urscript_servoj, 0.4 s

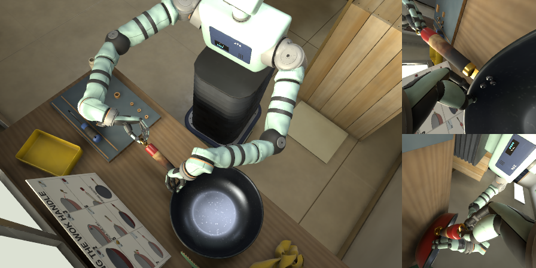R joints 87 45 -61 56 -53 93 -10, 637 -51 146, 36 86 -37, -91 40 6, 3, tips 13 31 105, 18 46 106, 4 47 105. L joints 76 36 -31 75 86 -91 -31, 702 139 82, 46 28 -84, -11 96 26, 0, tips 13 -34 103, 18 -43 104, 4 -43 103. Torso joints 130. Base. Camera 905 306 1070, -39 -20 -90, -55 83 6
servoj([1.5166, 0.7830, -1.0630, 0.9839, -0.9323, 1.6165, -0.1690]) # right
rq_move(245) # right
set_thumb([0.013, 0.031, 0.105]) # right
set_index([0.018, 0.046, 0.106]) # right
set_middle([0.004, 0.047, 0.105]) # right
servoj([1.3228, 0.6365, -0.5470, 1.3074, 1.4983, -1.5950, -0.5485]) # left
rq_move(255) # left
set_thumb([0.013, -0.034, 0.103]) # left
set_index([0.018, -0.043, 0.104]) # left
set_middle([0.004, -0.043, 0.103]) # left
set_torso([0.130])
set_base([0.000, 0.000, 0.0000])

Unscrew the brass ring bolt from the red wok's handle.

servoj([1.5515, 0.8621, -1.0761, 1.1759, -1.2167, 1.4875, -0.8006]) # right
rq_move(254) # right
set_thumb([0.013, 0.038, 0.102]) # right
set_index([0.017, 0.040, 0.103]) # right
set_middle([0.004, 0.045, 0.104]) # right
servoj([1.3228, 0.6381, -0.5465, 1.3123, 1.4991, -1.5966, -0.5444]) # left
rq_move(254) # left
set_thumb([0.021, -0.075, 0.072]) # left
set_index([0.015, -0.016, 0.085]) # left
set_middle([0.005, -0.024, 0.089]) # left
set_base([0.000, 0.000, 0.0001])
